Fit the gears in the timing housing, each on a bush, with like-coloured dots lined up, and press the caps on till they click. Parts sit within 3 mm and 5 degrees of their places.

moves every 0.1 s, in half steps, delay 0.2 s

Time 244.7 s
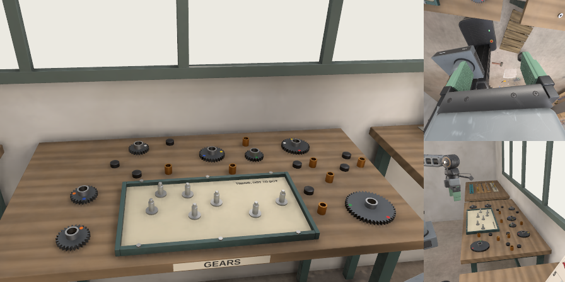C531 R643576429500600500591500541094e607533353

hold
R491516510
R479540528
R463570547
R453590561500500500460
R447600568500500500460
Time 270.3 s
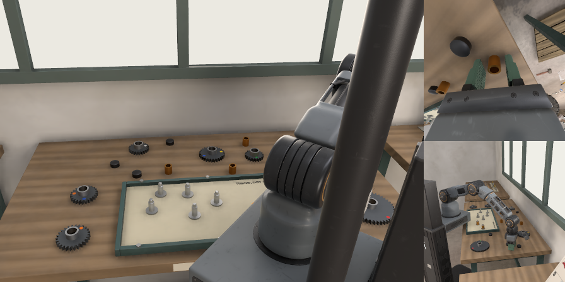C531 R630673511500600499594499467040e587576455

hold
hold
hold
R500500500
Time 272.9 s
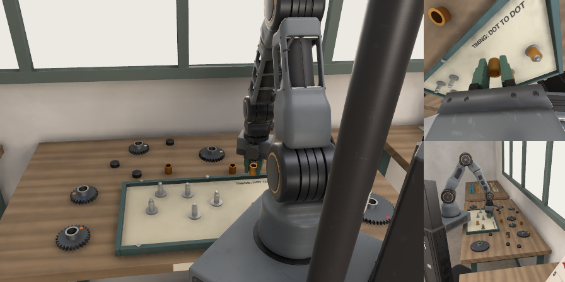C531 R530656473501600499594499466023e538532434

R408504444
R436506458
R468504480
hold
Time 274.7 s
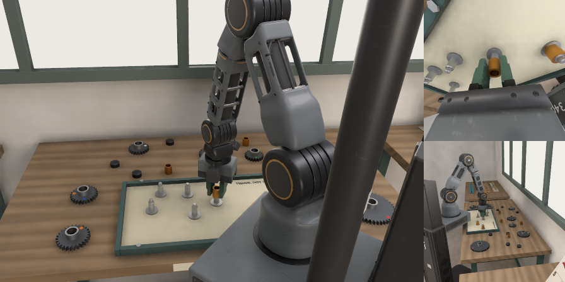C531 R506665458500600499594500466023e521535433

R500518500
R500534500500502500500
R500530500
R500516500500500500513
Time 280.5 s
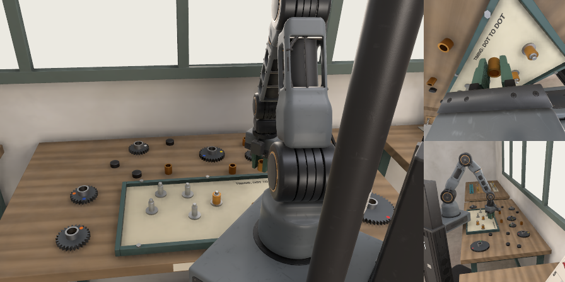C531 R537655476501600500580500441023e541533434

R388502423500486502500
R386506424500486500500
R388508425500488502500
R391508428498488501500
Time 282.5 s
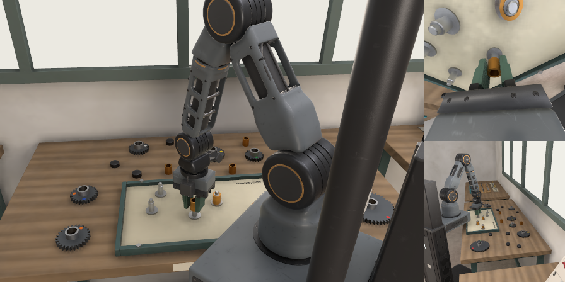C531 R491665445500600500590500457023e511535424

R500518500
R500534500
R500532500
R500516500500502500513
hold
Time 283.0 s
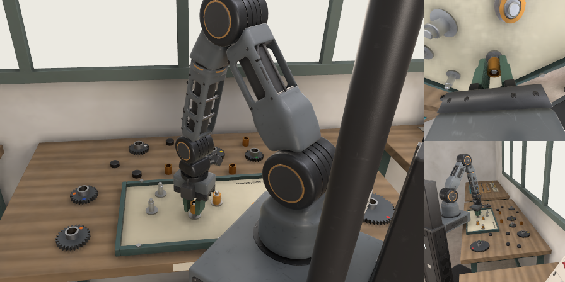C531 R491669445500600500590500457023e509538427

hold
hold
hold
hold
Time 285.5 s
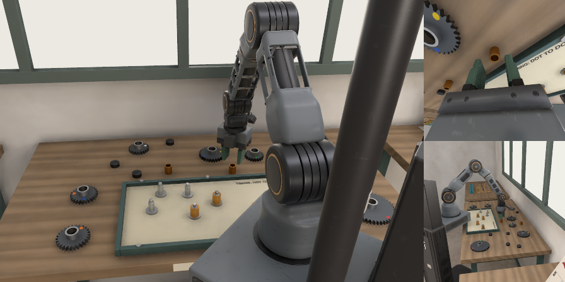C531 R521664500500600500590500456040e531546450

R500540500502502499500
R500548500
R498542500500500500460
R500528498
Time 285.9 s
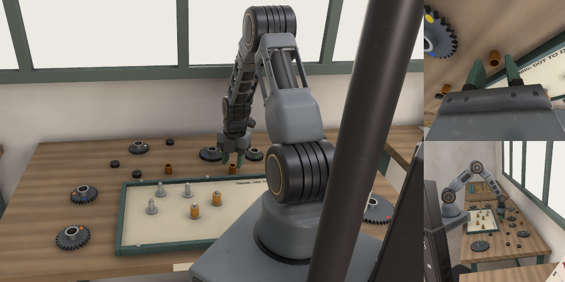C531 R520669500500600501590500456040e530549452

R500514500
hold
R500502500
hold
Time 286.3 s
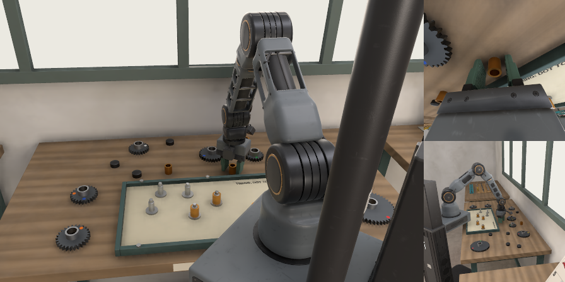C531 R520674500500600500590500456035e529553455

hold
hold
hold
R500472500
R497442497
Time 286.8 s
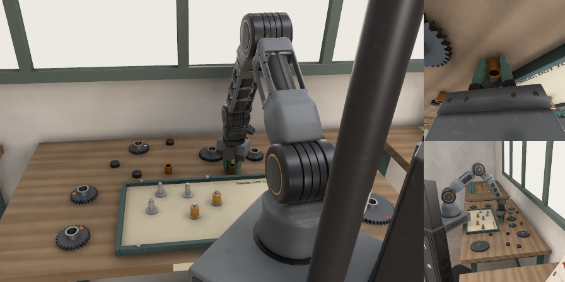C531 R520674500500600500590500456023e529553455

R483422484
R465422465
R441442445
R424468429
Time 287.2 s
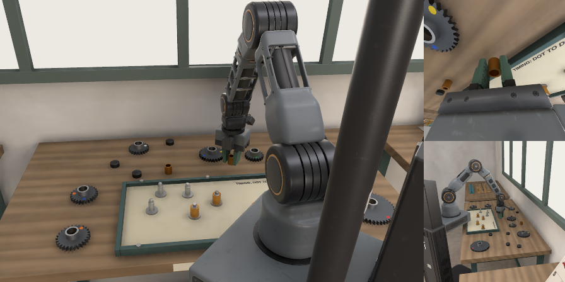C531 R518662498500600501590500456023e530546450

R418486421
R416494419
R416500419
R418504421
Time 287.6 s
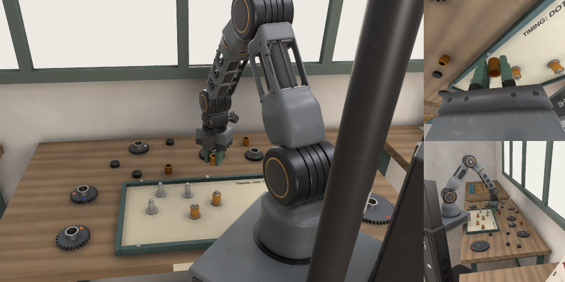C531 R503656483501600501590500456023e524538438

R434508438
R455510457
R476508478
hold
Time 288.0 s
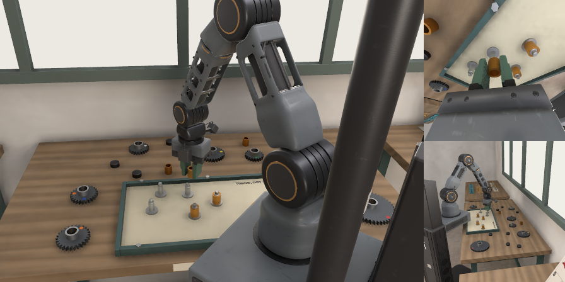C531 R488657469501600501590500456023e516536431

hold
hold
hold
R500512500500502500500
R500524500
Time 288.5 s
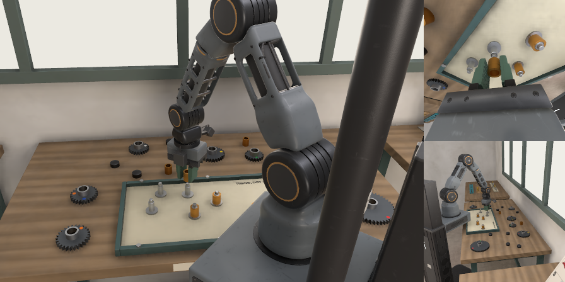C531 R486657467500600500590500456023e514536430

R500530502
R500524502
R500520500
R500516500
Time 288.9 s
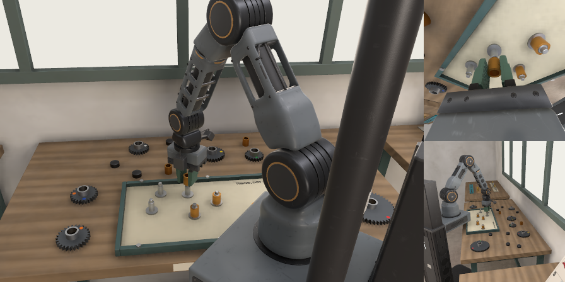C531 R486661467500600500589500455023e512539432

R500510500
hold
hold
R500518500
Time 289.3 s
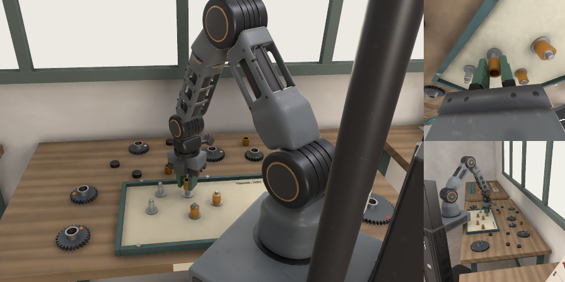C531 R486665467500600500589500455023e511541434

R500536500500502500500
R500532500
R500516500500500500513
hold
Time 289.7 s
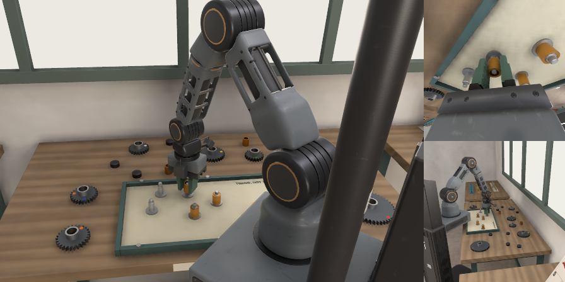C531 R486669467500600500589500455023e509543436

hold
hold
hold
hold
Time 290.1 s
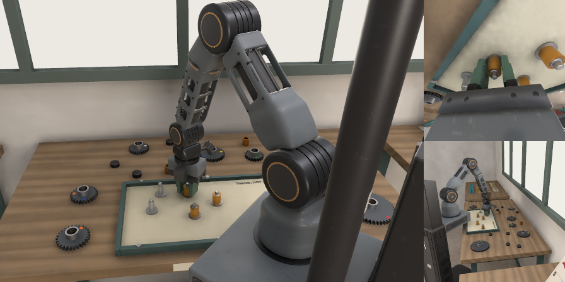C531 R486671467500600500589500455032e508544437

hold
hold
R500470500
R503440505
R516426526
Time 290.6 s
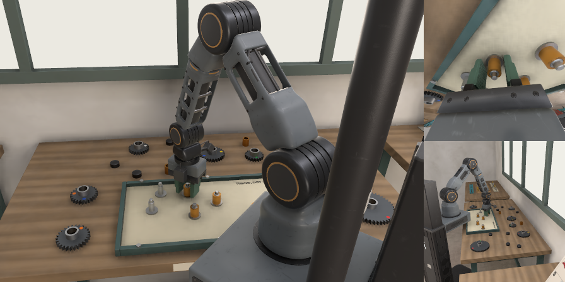C531 R486670467500600500589500455036e508545437

R535432553500498500504
R551458580
R562482596500496500500
R566502604
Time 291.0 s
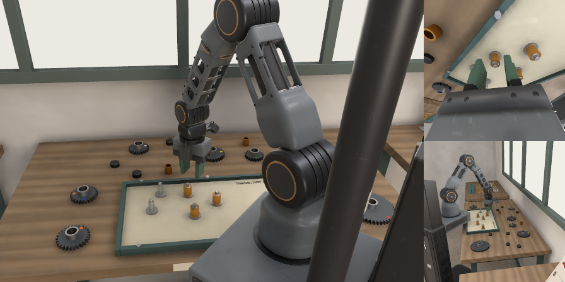C531 R490656475500600501590501455036e516537433

R568510606500496500500
R567514602
R567516602500498498500
R566516604500498498500
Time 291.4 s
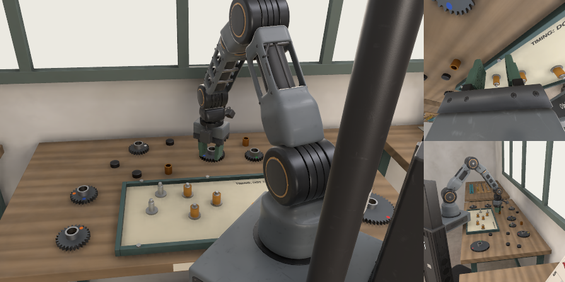C531 R504656496499600500591500458040e523541442

R566518606500496498500
R568518606502496500500
R568520604502496500500
R566520604
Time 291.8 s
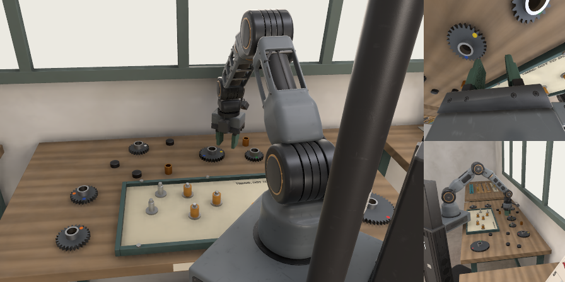C531 R518659518500600500591500460040e529551454

R563520601500498498500
R551516582
R536512556502498500500
R518506529502498500500
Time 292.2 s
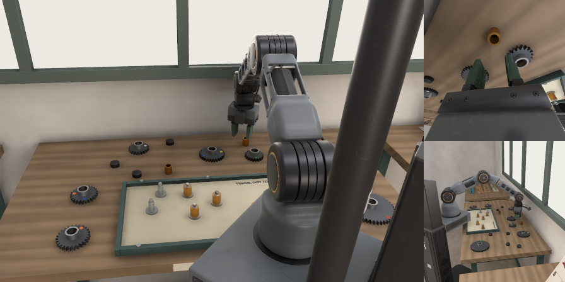C531 R532663538500600500592500461040e536567465

hold
hold
hold
hold
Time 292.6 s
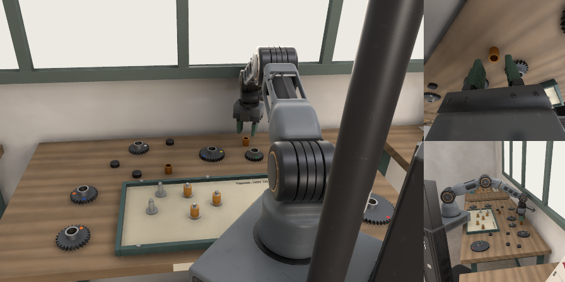C531 R536664544500600500592500462040e539575468

R498520500
R498540500
R498550500
R500544500500500500460
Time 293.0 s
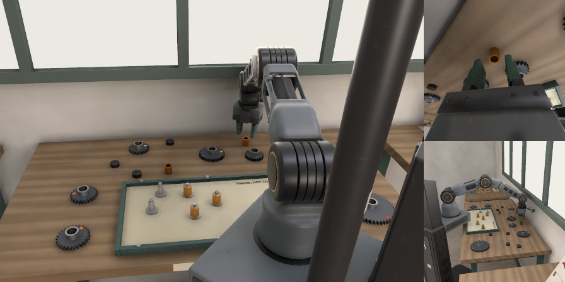C531 R535666544500600500592500462040e538576469

R500528500
R500514500
hold
R500502500
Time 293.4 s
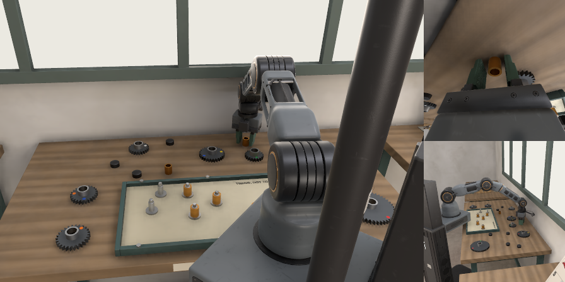C531 R535674544500600500593500462032e538581470

hold
hold
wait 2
R496470493
R486442482
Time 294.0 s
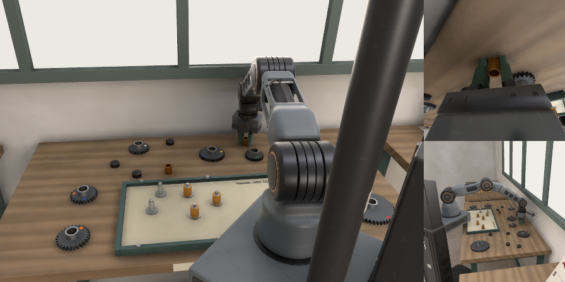C531 R535674544500600500593500462023e538582470

R459432456
R435444427
R418458411
R413468404
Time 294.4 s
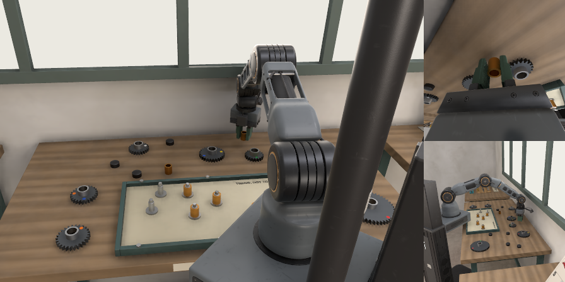C531 R532665539500600501592500462023e536571467

R413482404
R413490406
R409492403
R412494402
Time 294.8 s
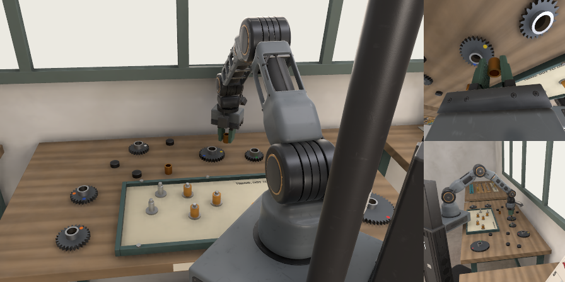C531 R514658520500600501593500462023e528554456

R412496402
R411496404
R411496404500502500500
R411496404
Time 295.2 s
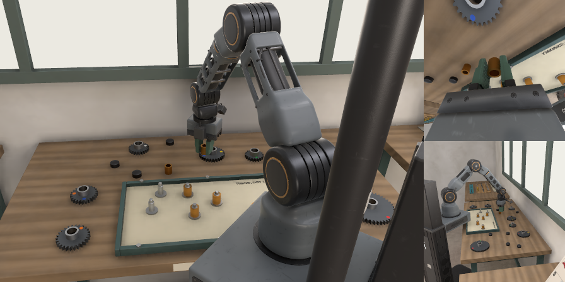C531 R495657500500600501593500462023e519546446

R411498404
R415502406
R429504424
R451506448
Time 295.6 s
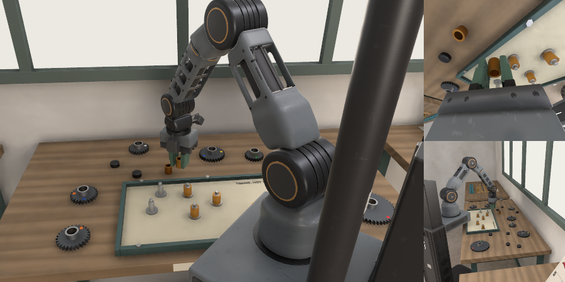C531 R477656480500600501592500461023e510542435

R475506474
R492504492
hold
hold
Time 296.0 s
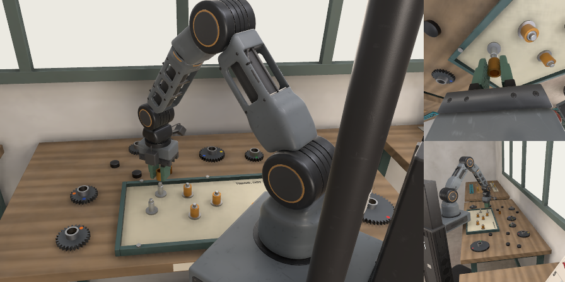C531 R466657467500600501592500461023e504542430

hold
hold
hold
R500498502
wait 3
R500512500
R500524500498500501500
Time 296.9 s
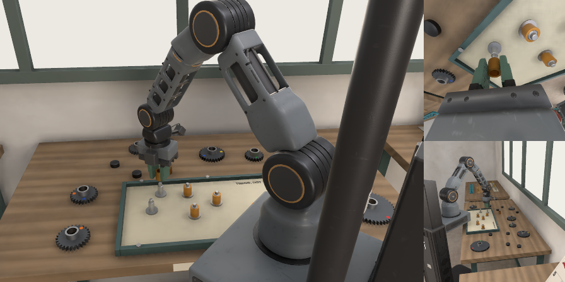C531 R466657468500600501592500461023e504542430

R500528500
R500524500
R500520500
R500516500
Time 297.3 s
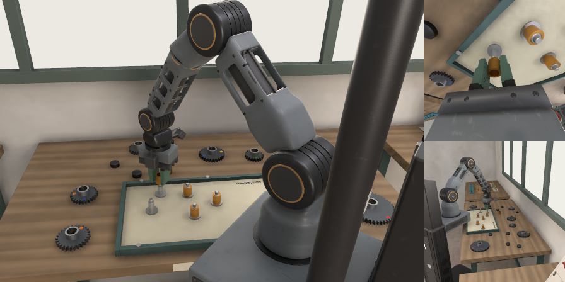C531 R466661468500600500592500461023e503544432

R500510500
hold
hold
hold
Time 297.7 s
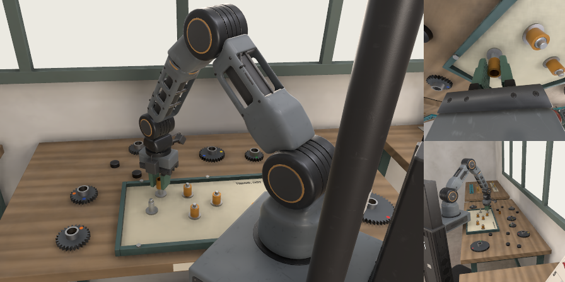C531 R466665468499600500592500461023e502546433

R500518500
R500534500
R500532500
R500516500500500500513
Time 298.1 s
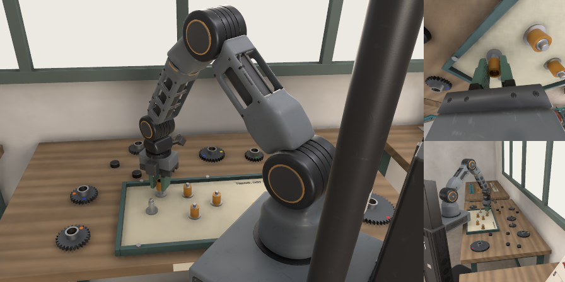C531 R466667468499600500592500461023e501547434

hold
hold
hold
hold
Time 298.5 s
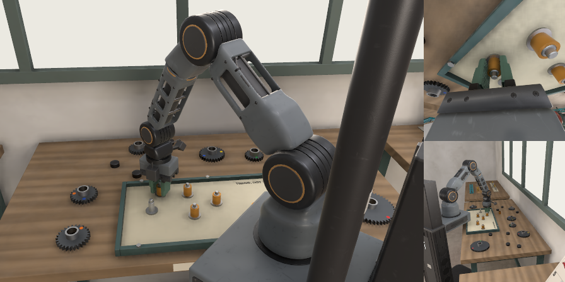C531 R466670468499600500592500461024e499549435

R500500500
hold
hold
R500474500
R501448504
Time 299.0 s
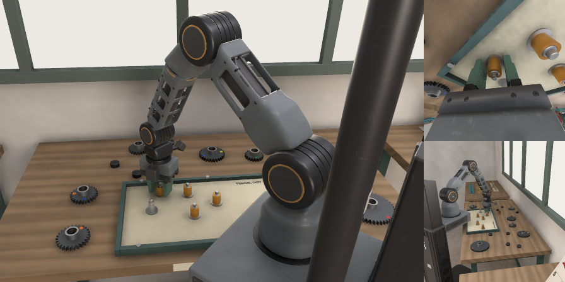C531 R466671468500600500592500461036e499550435

R503432521
R506436545500500500504
R506464573
R508498592
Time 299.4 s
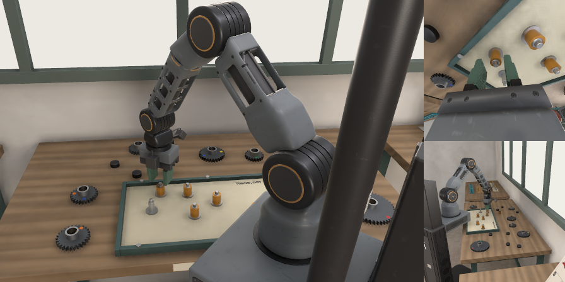C531 R466660471499600500592501461036e503545433

R509524603500502498500
R509534596
R507530576
R504522552
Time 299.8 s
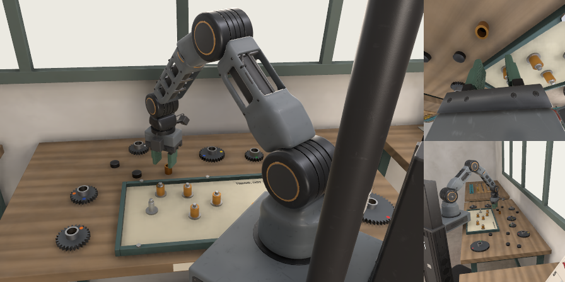C531 R468660490500600500592500460040e505549440

R502510525
hold
R500500500
hold
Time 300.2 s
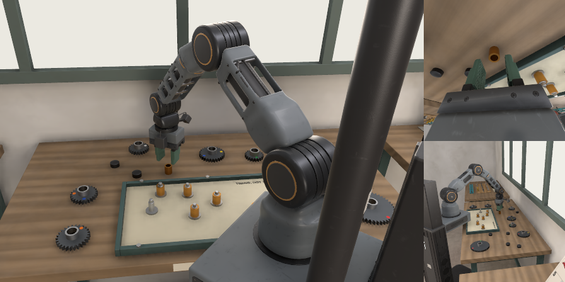C531 R469664499500600500592500460040e505557447

R500504500
R500520500
R498536500
R498546500
R500544500502498500460
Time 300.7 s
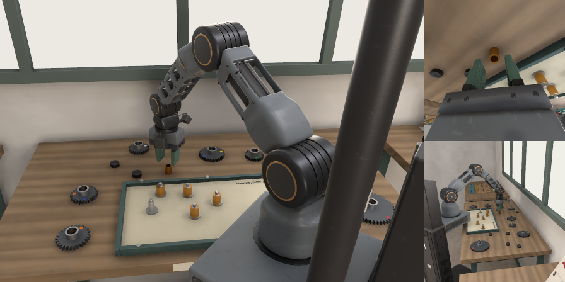C531 R469666499500600500592500460040e504558448

R500528500
R500514500
hold
hold
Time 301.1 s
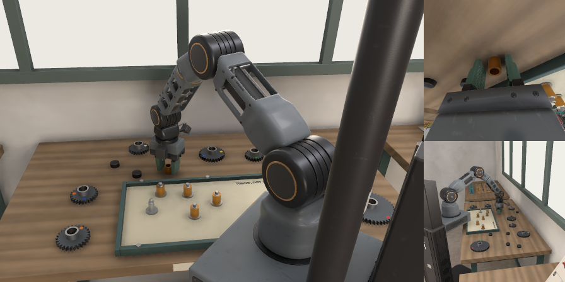C531 R469674499500600501592500461040e502563450

hold
hold
hold
hold
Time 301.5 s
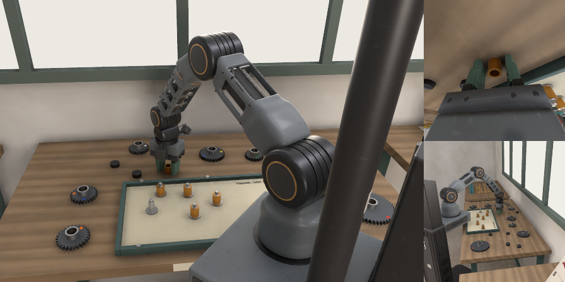C531 R469675499500600501592500461038e502563450

hold
R500476498
R499450496
R497428479500498500500
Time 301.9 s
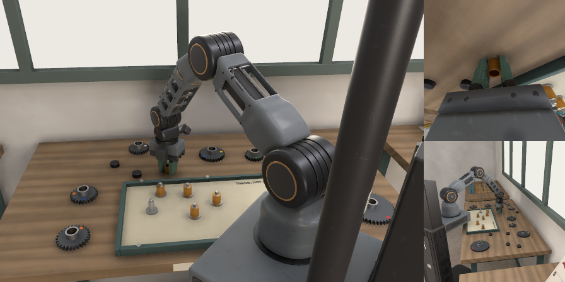C531 R469674499500600501592500461023e502563450

R493424457
R491432434500496500500
R488452419
R488472411498496500500
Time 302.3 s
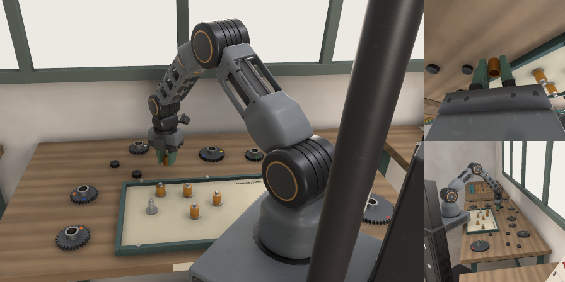C531 R468662495500600501592501462023e505553444

R487484405498496500500
R486496402500496500500
R485506404500496500500
R487512405498496500500
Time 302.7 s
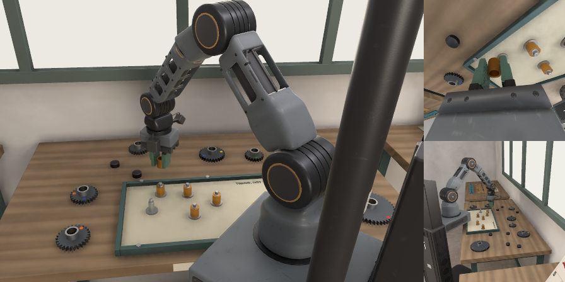C531 R466654477500600501594501465023e506543433

R487514407498496500500
R488512425
R493510449500498500500
R498504475
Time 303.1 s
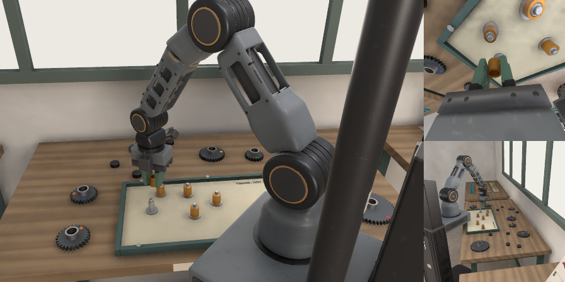C531 R463656456500600501595500467023e503539424

hold
R500500500
hold
R500502500
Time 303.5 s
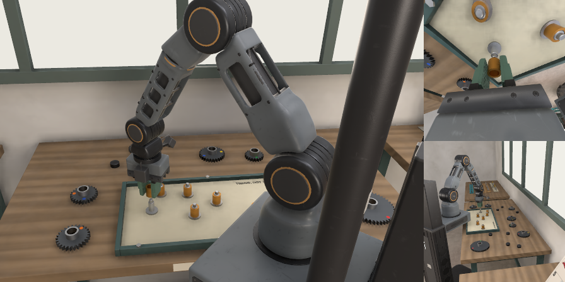C531 R462657449500600501595500468023e502538421

R500512500500500502500
R500524500
R500528500
R500524500
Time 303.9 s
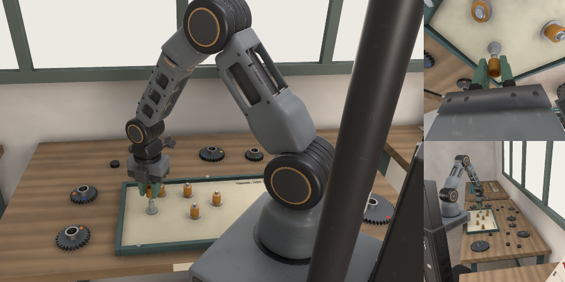C531 R462658449500600501595501468023e502539421

R500520500
R500516500
hold
R500502500
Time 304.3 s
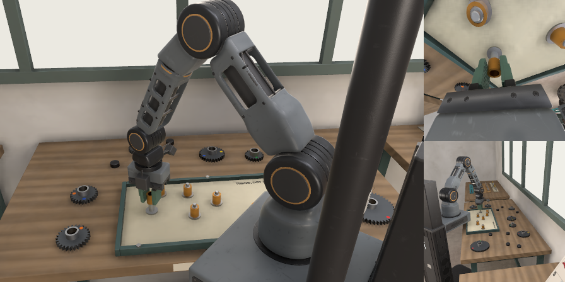C531 R462664449499600501595501468023e499542423

hold
hold
R500518500
R500534500
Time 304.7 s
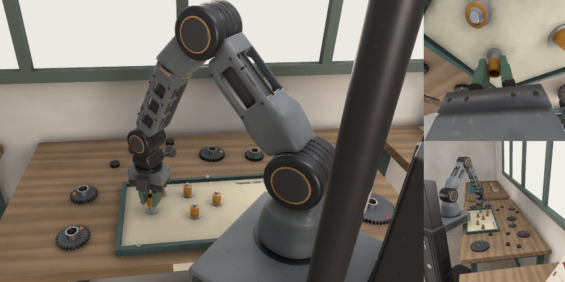C531 R462665449499600501595501468023e498543424

R500532500
R500516500500500500513
R500504500
hold
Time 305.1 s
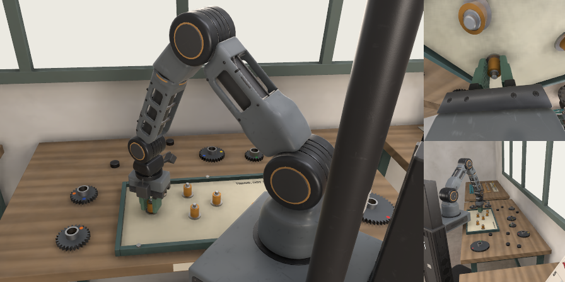C531 R462670449499600500595501468023e496546425

R500502500
hold
hold
hold
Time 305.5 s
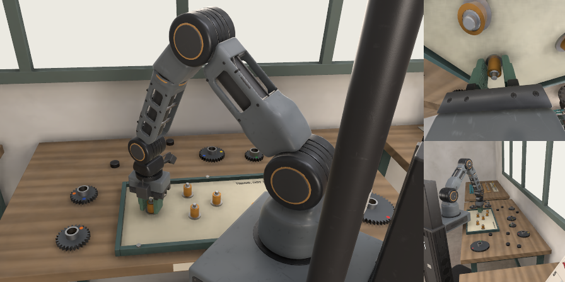C531 R462671449499600501595501468034e495546426

hold
R500470500
R497438497500494500500
R473422485500474500500
R443430470500450500513
